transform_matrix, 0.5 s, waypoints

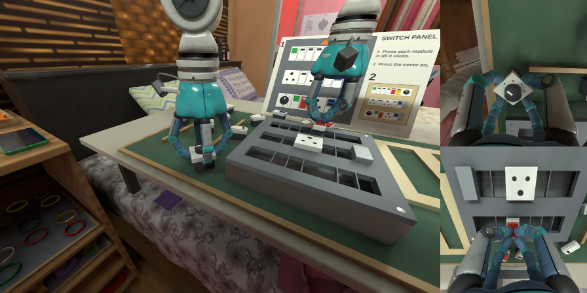R 525 -108 94, 1 0 -100, 88 47 1, 10, tips 0 -12 122, 11 0 122, 0 11 122, -11 0 122. L 404 115 46, 1 1 -100, 87 50 1, 39, tips 0 26 123, 28 0 122, 0 -26 122, -25 0 122. Camera 165 22 203, 84 21 -50, 24 -97 0
right matrix: -0.472 0.882 0.013 0.525 0.882 0.472 0.003 -0.108 -0.003 0.013 -1.000 0.094; gripper: 0.010; thumb: 0.000 -0.012 0.122; index: 0.011 0.000 0.122; middle: 0.000 0.011 0.122; ring: -0.011 0.000 0.122
left matrix: -0.501 0.865 0.008 0.404 0.865 0.501 0.013 0.115 0.007 0.013 -1.000 0.046; gripper: 0.039; thumb: 0.000 0.026 0.123; index: 0.028 0.000 0.122; middle: 0.000 -0.026 0.122; ring: -0.025 0.000 0.122

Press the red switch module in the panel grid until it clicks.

right matrix: -0.472 0.882 0.003 0.524 0.882 0.472 0.009 -0.108 0.007 0.007 -1.000 0.062; gripper: 0.000; thumb: 0.000 0.001 0.117; index: -0.006 0.000 0.114; middle: 0.000 -0.005 0.114; ring: 0.005 0.000 0.114
left matrix: -0.051 0.999 0.009 0.403 0.999 0.051 0.009 0.100 0.009 0.010 -1.000 0.095; gripper: 0.025; thumb: 0.000 0.015 0.119; index: 0.013 0.000 0.117; middle: 0.000 -0.011 0.117; ring: -0.011 0.000 0.117
